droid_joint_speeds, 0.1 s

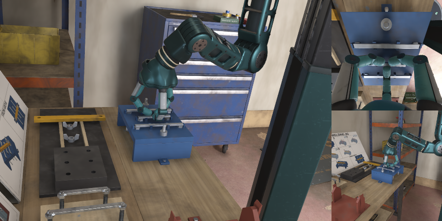R joints -50 -7 120 -31 -87 -132, 307 186 67, 0 0 -100, -100 6 0, 12, tips 0 -14 136, 12 7 136, -13 8 136. Torso joints 737. Base. Camera 213 987 442, 7 -91 -40, -98 -14 13

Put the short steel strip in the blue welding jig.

[-0.02, 0.00, 0.00, -0.01, -0.01, 0.02, 0.95, 0.000, 0.000, 0.000, 0.000, 0.000, 0.000, 0.000, 0.000, 0.000, 0.000, 0.000, 0.000, 0.00]
